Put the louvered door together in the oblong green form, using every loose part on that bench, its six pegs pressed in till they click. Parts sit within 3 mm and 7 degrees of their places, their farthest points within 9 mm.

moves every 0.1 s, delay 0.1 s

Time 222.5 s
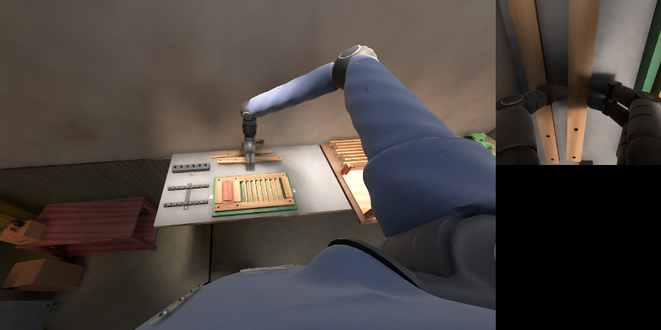C551 R503702426500600501504501400029t500474659i515525660m485525660e582551387 E485550

R502485451e524499495
R503487448499498500500e527510494
R504488449499498500500
R502486453
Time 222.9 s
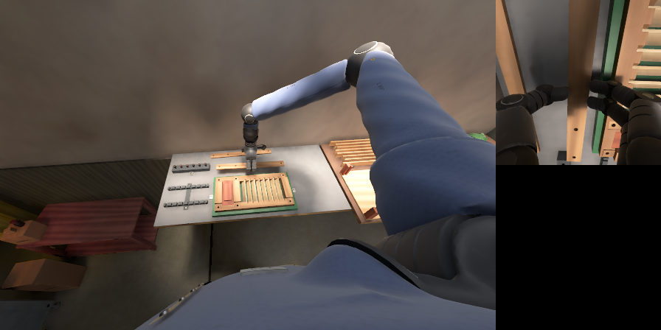C551 R504697408500600501507501400029t500474659i515525660m485525660e591550385 E485551

R501493460499499499500
R500499472499499499500
R500503484
hold
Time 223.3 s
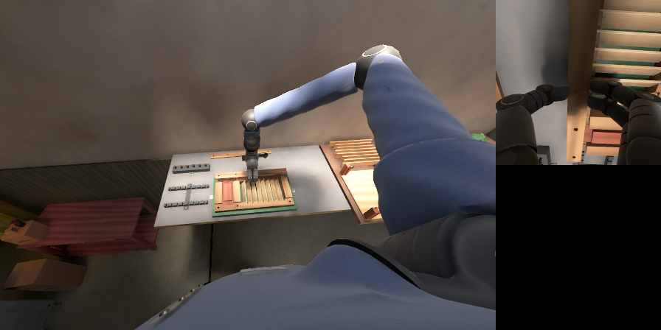C551 R505695392500600501508501400029t500474659i515525660m485525660e595551384 E485550

hold
R499498499
hold
hold
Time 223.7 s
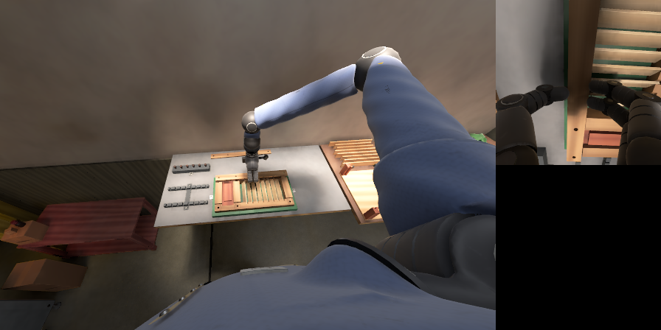C551 R505695390500600500509500400029t500474659i515525660m485525660e595551383 E485550

hold
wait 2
R500502498501499501500
R500506498502499502500
R500507498502500502500
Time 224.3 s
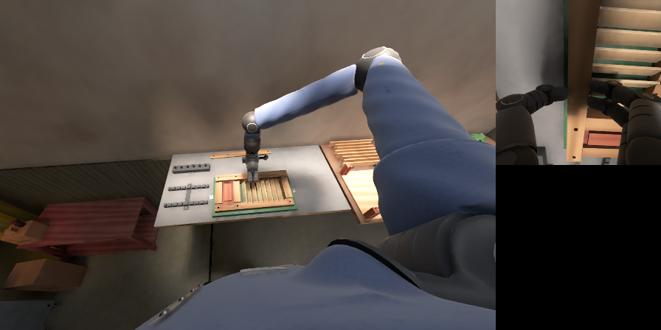C551 R505696390499600501509501400029t500474659i515525660m485525660e596551383 E485550

R500505497
R499503497
R499502497
R499501498
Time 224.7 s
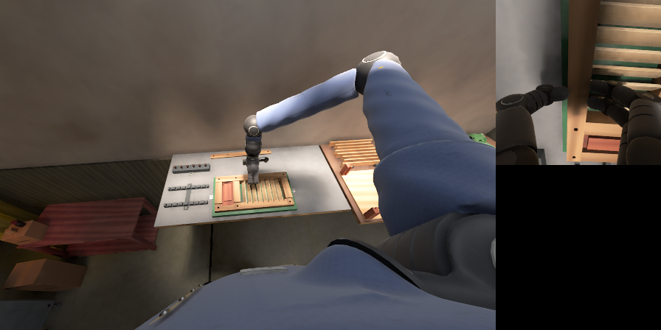C551 R505699390498600502509502400029t500474659i515525660m485525660e597554383 E485550

R499501498
hold
hold
hold
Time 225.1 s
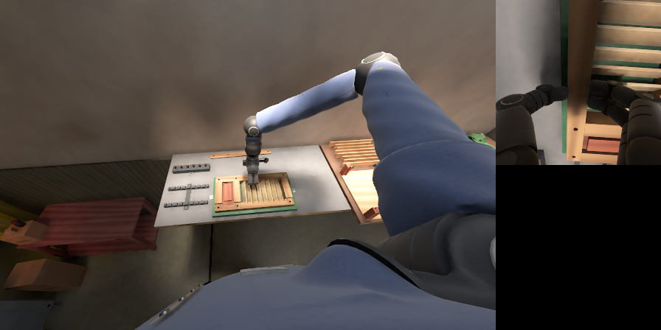C551 R505700390498600502509502400029t500473659i515525660m485525660e597555383 E485550

Rt500505498i500496499m500496498
R500498499t500500499i500500501m500499500
Rt500498500i500502500m500502500
R499497499t500497500i500503500m500503500
R499492499t500495500i500505500m500506500
R499487499t500495500i500505500m500505500
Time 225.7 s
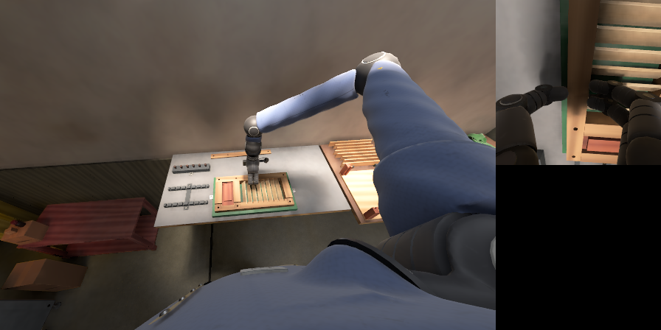C551 R505700390498600502509502400032t500472659i515526660m485526660e597554383 E485550

R499489499
R499494498
hold
hold
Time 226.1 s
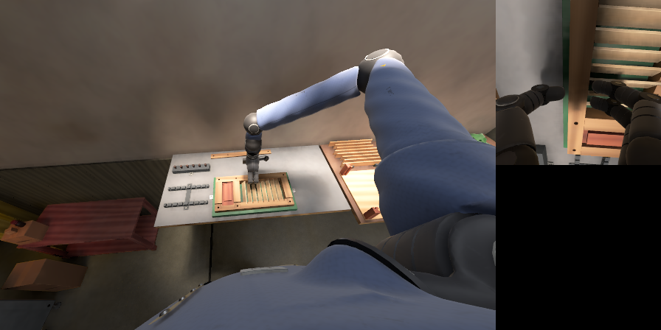C551 R505696390498600502509502400041t500467659i515531660m485531660e598552383 E485550

hold
hold
R500499498
hold
R500499499
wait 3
R499487500500501500500t500499500i500502500m500502500
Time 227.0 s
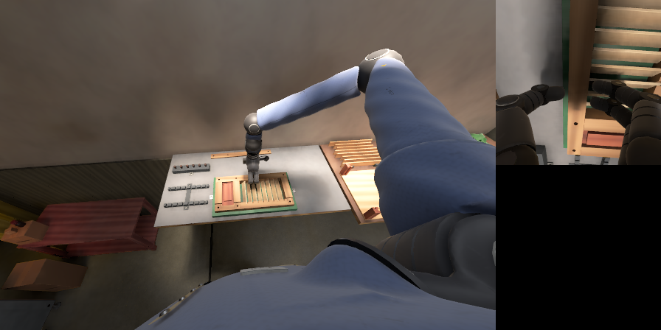C551 R505696390498600502509502400042t500467659i515531660m485531660e598552383 E485550

R497477504500504501500
R490478519498513502500
R482487535497523503500
R476494547496528505500e490508504
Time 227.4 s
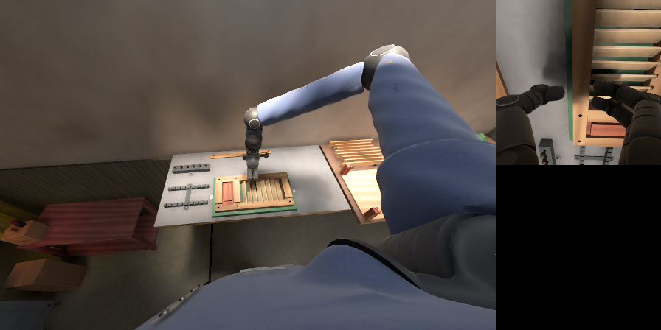C551 R504690393497600501501501400044t500466659i515533660m485533660e599550382 E485550

R475498549497530506500e489510504
R476499550498531507500
R476498549499531507500
R477498549500531507500
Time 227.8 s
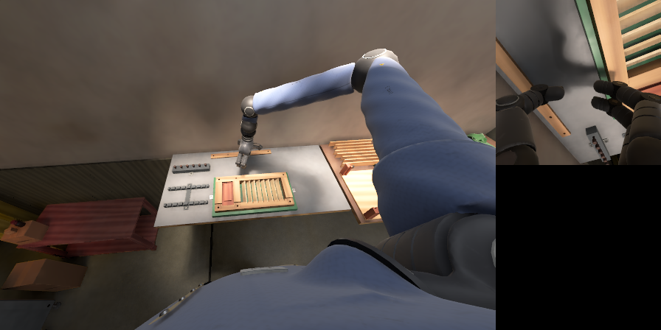C551 R494689413489599499460494409044t500466659i515533660m485533660e595553383 E485550

R476499548501530507500e487519503
R477503546501529507500e485519503
R478508540502527506500
R486514527502519504500
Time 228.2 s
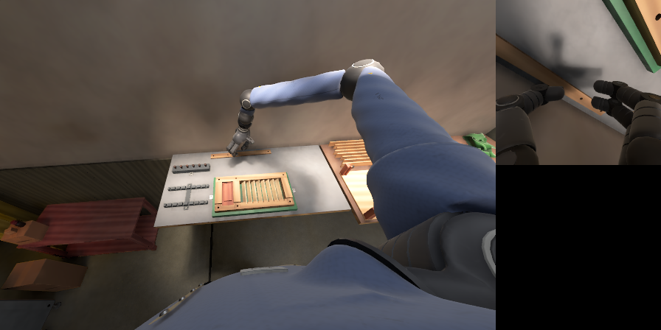C551 R484690434480598504426488434044t500466659i515533660m485533660e589561385 E485550

R493517512502510502500
R498511502502504501500
R499503499
hold
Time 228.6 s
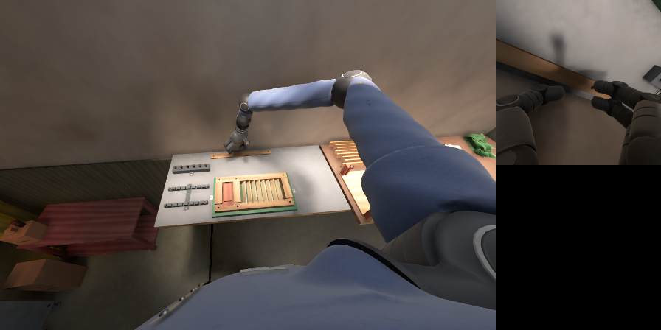C551 R481696442478597509415486449044t500466659i515533660m485533660e586568385 E485550

hold
hold
hold
R500510499
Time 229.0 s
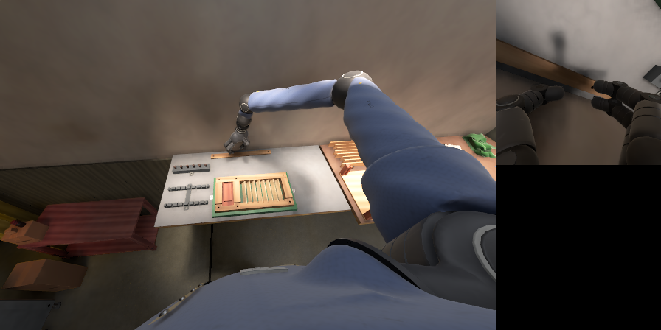C551 R480696442478597510415486449044t500466659i515533660m485533660e586568385 E485550

R500521499501501500500
R500524498
R499517499
R500512499
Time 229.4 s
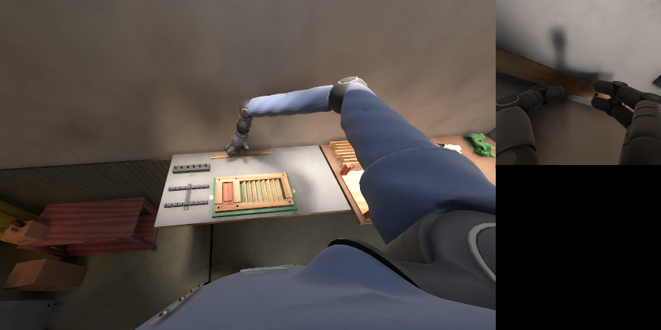C551 R481704442478597511415486450044t500466659i515533660m485533660e585572384 E485550

R500510498
R499508496
R499505494
R500502489
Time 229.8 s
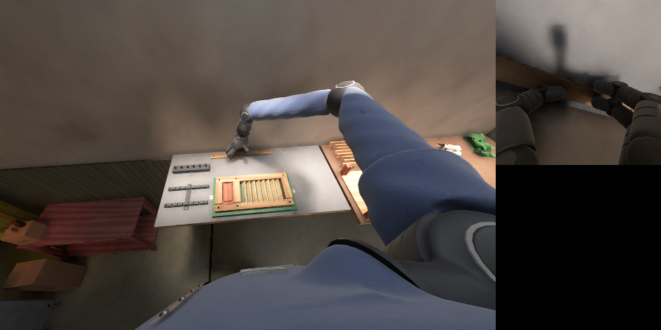C551 R481708442478597511415486450044t500466659i515533660m485533660e584575384 E485550

R501501485t500499500
R502501483
R502501482
R501500483
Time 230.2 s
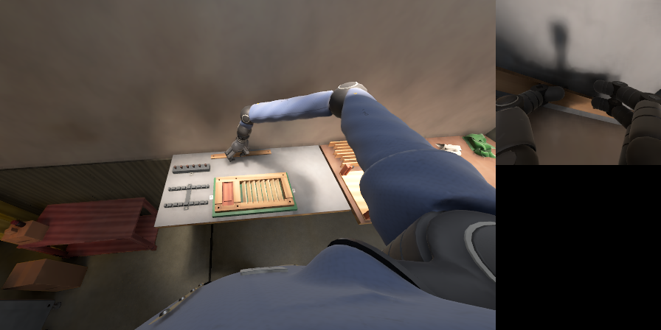C551 R481709437478597511415487450044t500466658i515533660m485533660e587576383 E485550

R501499483
R501497485
R501494487
R500485493
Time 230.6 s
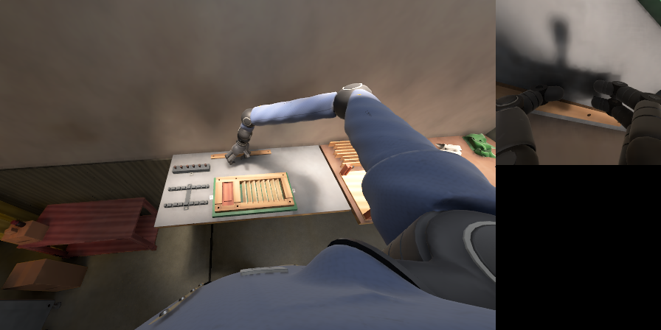C551 R482709430478597511415486450045t500466658i515533660m485533660e590577382 E485550

R499478498e502487503
R499475501e502486503
R499478500
R499485500
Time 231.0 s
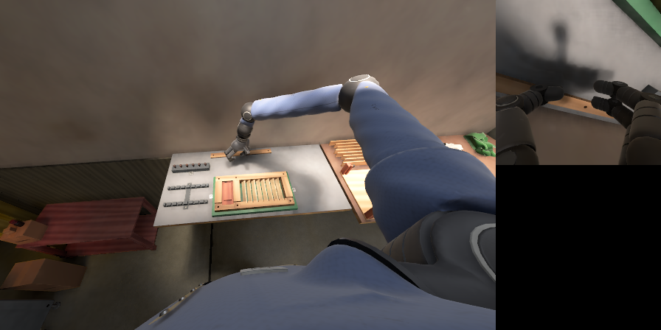C551 R482698430478597511415486450045t500465658i515533660m485533660e593570383 E485550

hold
hold
R499500505501503502500
R498501511503505504500
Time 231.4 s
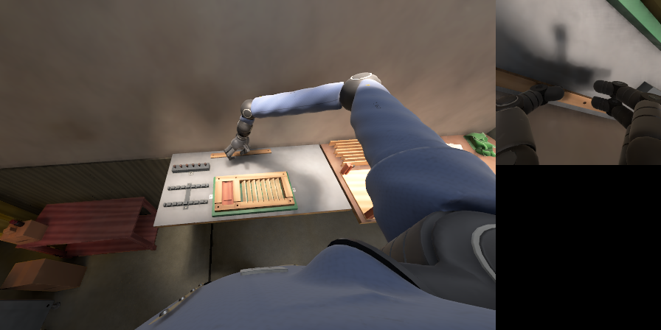C551 R482697430477597511415486450045t500465658i515533660m485533660e593568383 E485550

R498501514504506505500
R498500515504507506500
R498500516504507506500
R497501515504507506500
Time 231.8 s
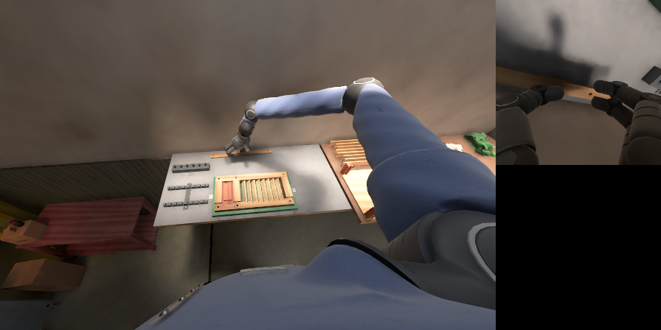C551 R481697437472594518411482458045t500465658i515533660m485533660e596572381 E485550

R497501515504507506500
R497501514504507506500e507509496
R498501514504506506500
R497501514504506506500
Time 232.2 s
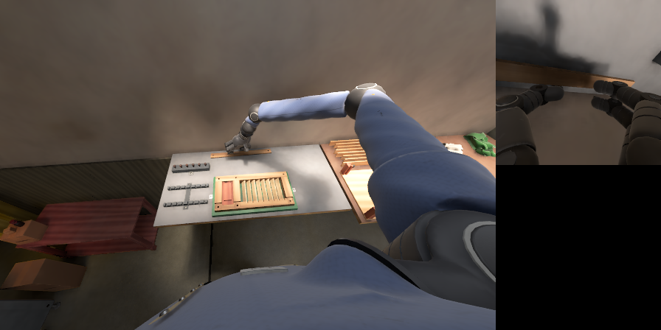C551 R480698444466591526409476465045t500465658i515533660m485533660e599575380 E485550

R497503514504506506500
R497505513504506505500
R498509509
R499511504
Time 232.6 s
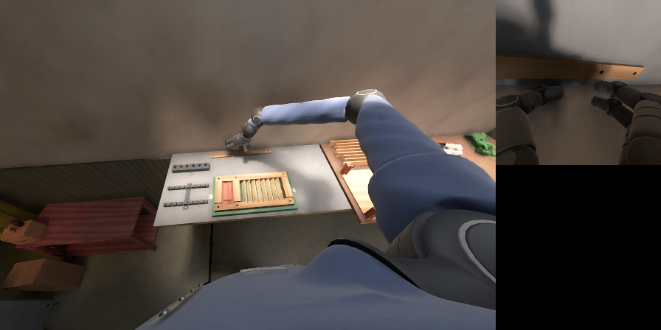C551 R479700450463587533409471472045t500465658i515533660m485533660e601580378 E485550

R499511500
R499510497
R500505491
R501501486e504502498
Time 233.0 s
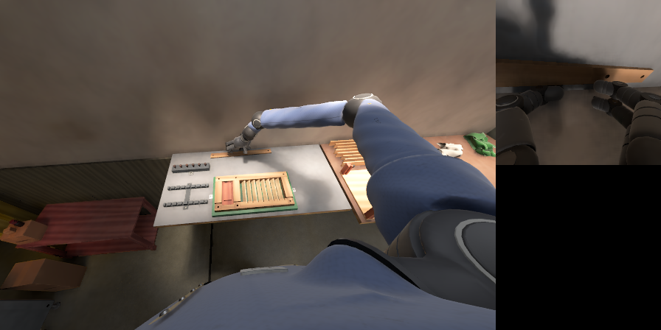C551 R479705451462587533409471472045t500466658i515533660m485533660e600583378 E485550

R502500482e507500497
R501499481e507501497
R501499482e509502496
R501499482e508504496
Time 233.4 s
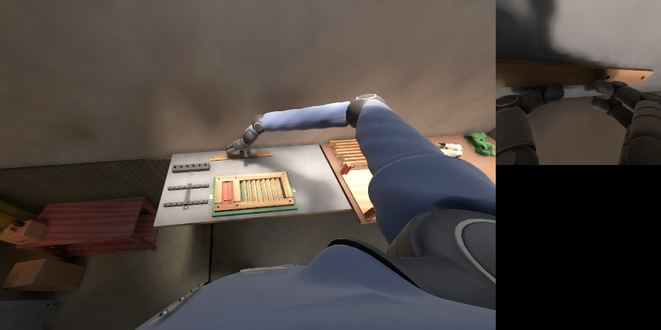C551 R480705444463587533409471472045t500466658i515533660m485533660e603583377 E485550

R502499482e508503496
R501498482e507501497
R501492487e507497498
R500485492t500499501
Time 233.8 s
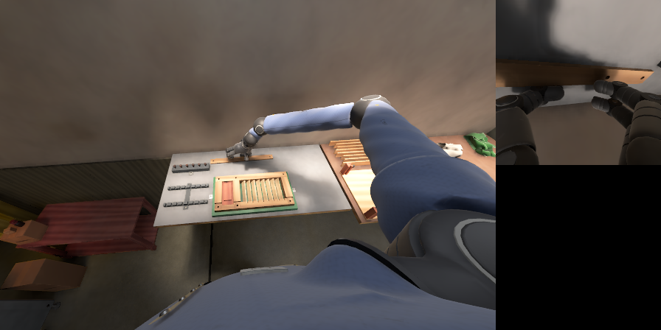C551 R481705437463587533409471472045t500466658i515533660m485533660e606583376 E485550

R500480496
R499481497
R499488499t500501500
hold
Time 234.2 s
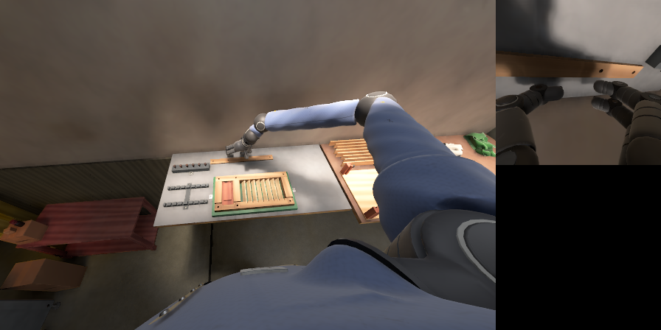C551 R481698436462586533409471472046t500465659i515533660m485533660e608580375 E485550

hold
hold
R501491497500497499500
R504485496499492498500
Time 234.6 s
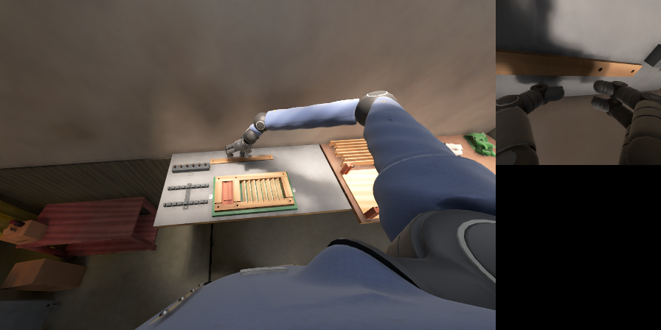C551 R481698436462587533409471472045t500466659i515533660m485533660e609580375 E485550

R506487497496482495500e495481506
R507496498494473491500e483478511
R506499498494468489500e472477515
R506501497495467488500
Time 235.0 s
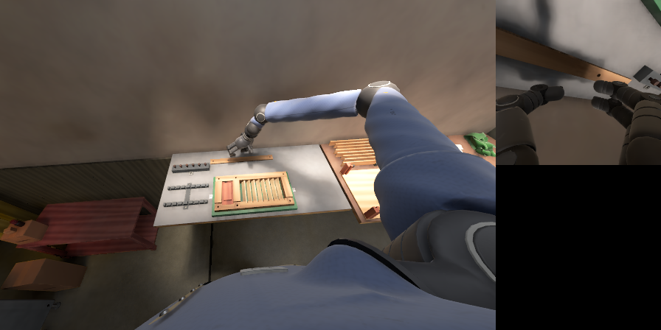C551 R483695435463591517418477447045t500466659i515533660m485533660e607573378 E485550

R506501497497467487500
R507500496498467487500
R506500496500468487500
R506501496501469488500e456481513
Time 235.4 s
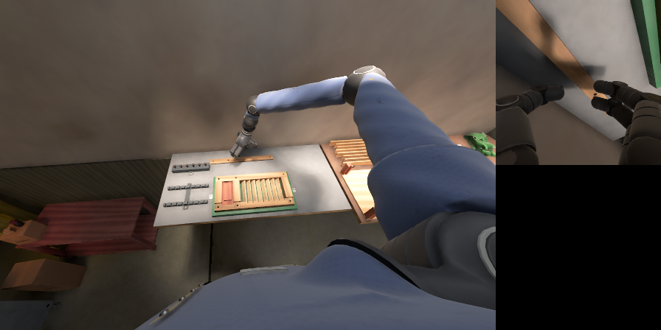C551 R487696433475597499448486416045t500466659i515533660m485533660e594564383 E485550

R504502496503471488500e458481510
R504502496504473489500e463485508
R503503496504475490500e466488506
R503504496504477492500e471489505
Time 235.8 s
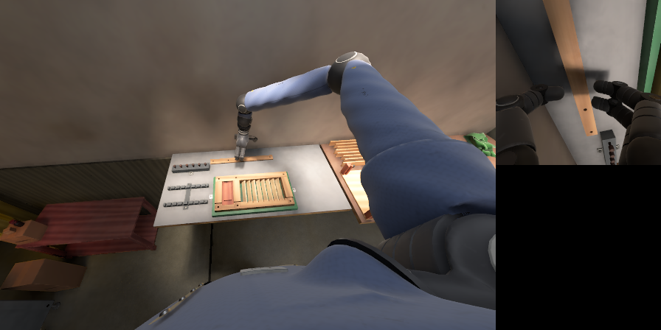C551 R490698432492600497486495401045t500466659i515533660m485533660e579555387 E485550

R502505497504482494500e478495504
R501505497503487496500
R501504497502494497500
R500501498501498499500
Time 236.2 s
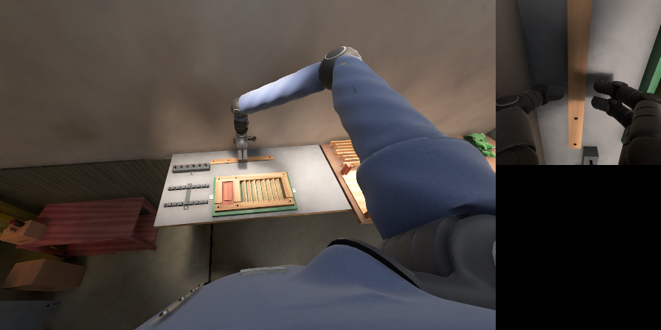C551 R491701431500600500509500400045t500466659i515533660m485533660e571552388 E485550

R499499499
hold
R499499499
R498503499
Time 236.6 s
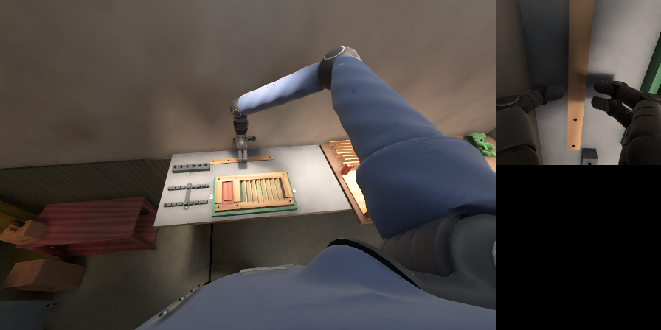C551 R491701432500600501510501400045t500466659i515533660m485533660e570552388 E485550

R497508499
R498511500
R498511500
R499511499
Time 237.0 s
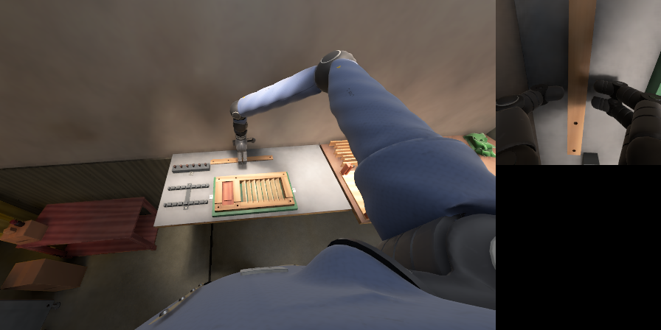C551 R490705432500600500510500400045t500466659i515533660m485533660e569555389 E485550

R499510498
R500505499
hold
R499498499
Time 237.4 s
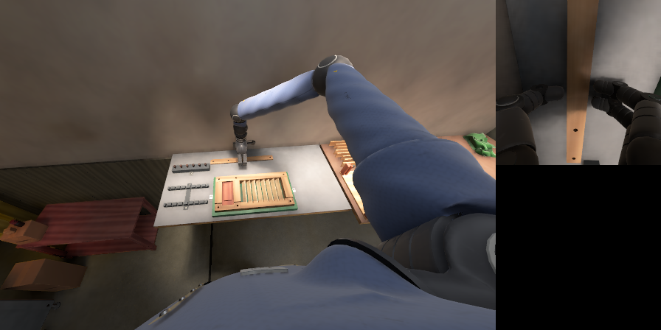C551 R490709432500600500510500400045t500466659i515533660m485533660e568558389 E485550

hold
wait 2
Rt500510500i500491500m500491500
Rt500513500i500488500m500488500
Ri500488500m500488500
